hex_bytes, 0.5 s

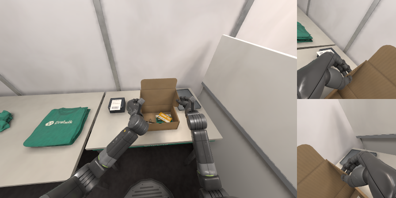R 197 442 471, -52 40 76, 82 -1 57, 0, tips 16 38 125, 24 55 125, 6 53 126, -10 42 56, -22 41 51. L -58 443 454, 40 40 82, 90 2 -44, 0, tips 16 -37 124, 24 -54 125, 5 -52 125, -10 -42 56, -22 -42 51. Base. Camera 645, 0 68 74, 100 0 0

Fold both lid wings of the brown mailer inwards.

5736A176776198E736FFF8027F28078008008007FF7E97F77F48107F480080080056B96676488499D8CFFFE8008008008008008007FD8087EF800800800800800800800800800
